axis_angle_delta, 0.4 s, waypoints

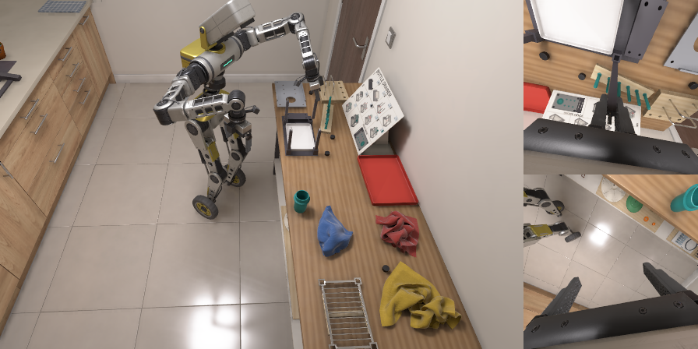R 420 -371 282, 0 0 -100, 97 -23 0, 110. L 528 212 193, 29 18 -94, -54 84 0, 13. Base. Camera 1000 -1190 1238, -32 57 -76, 85 52 3

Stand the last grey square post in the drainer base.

right position: 0.0 0.0 0.0
left position: -0.2 -0.1 -0.2; gripper: 0.0
base: 0.0 0.0 0.0
